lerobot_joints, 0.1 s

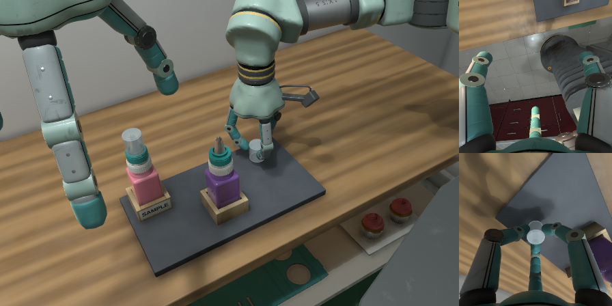R joints 79 34 -87 91 -133 105 114, 536 -182 56, 0 0 -100, 1 100 0, 24, tips 0 -19 146, 17 10 146, -18 10 146. L joints 122 37 -88 105 -106 129 -64, 415 165 377, 0 0 -100, 0 -100 0, 142, tips 0 82 147, 71 -41 147, -71 -41 147. Torso joints 391. Base. Camera 165 262 562, 53 -52 -67, -74 -67 -5
{"right_j1.pos": 78.7, "right_j2.pos": 34.1, "right_j3.pos": -86.6, "right_j4.pos": 90.5, "right_j5.pos": -132.8, "right_j6.pos": 105.4, "right_j7.pos": 113.7, "right_grip.pos": 17, "right_thumb_x.pos": 0.0, "right_thumb_y.pos": -19.1, "right_thumb_z.pos": 145.8, "right_index_x.pos": 17.1, "right_index_y.pos": 10.2, "right_index_z.pos": 145.8, "right_middle_x.pos": -17.7, "right_middle_y.pos": 9.9, "right_middle_z.pos": 145.7, "left_j1.pos": 121.7, "left_j2.pos": 37.1, "left_j3.pos": -87.9, "left_j4.pos": 105.4, "left_j5.pos": -105.9, "left_j6.pos": 129.1, "left_j7.pos": -64.0, "left_grip.pos": 100, "left_thumb_x.pos": 0.0, "left_thumb_y.pos": 82.0, "left_thumb_z.pos": 146.6, "left_index_x.pos": 71.1, "left_index_y.pos": -41.0, "left_index_z.pos": 146.5, "left_middle_x.pos": -71.1, "left_middle_y.pos": -41.0, "left_middle_z.pos": 146.5, "t1.pos": 390.9, "forward.pos": 0.0, "left.pos": 0.0, "turn_left.pos": 0.0}

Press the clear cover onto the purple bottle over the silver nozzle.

{"right_j1.pos": 85.3, "right_j2.pos": 33.2, "right_j3.pos": -86.0, "right_j4.pos": 93.1, "right_j5.pos": -130.4, "right_j6.pos": 111.7, "right_j7.pos": 113.9, "right_grip.pos": 6, "right_thumb_x.pos": 0.0, "right_thumb_y.pos": -1.3, "right_thumb_z.pos": 137.2, "right_index_x.pos": -4.9, "right_index_y.pos": -3.4, "right_index_z.pos": 132.3, "right_middle_x.pos": 5.1, "right_middle_y.pos": -2.9, "right_middle_z.pos": 131.9, "left_j1.pos": 121.7, "left_j2.pos": 37.1, "left_j3.pos": -87.9, "left_j4.pos": 105.5, "left_j5.pos": -105.9, "left_j6.pos": 129.0, "left_j7.pos": -63.9, "left_grip.pos": 100, "left_thumb_x.pos": 0.0, "left_thumb_y.pos": 82.0, "left_thumb_z.pos": 146.6, "left_index_x.pos": 71.1, "left_index_y.pos": -41.1, "left_index_z.pos": 146.5, "left_middle_x.pos": -71.1, "left_middle_y.pos": -41.0, "left_middle_z.pos": 146.5, "t1.pos": 390.9, "forward.pos": 0.2, "left.pos": 0.1, "turn_left.pos": 0.0}
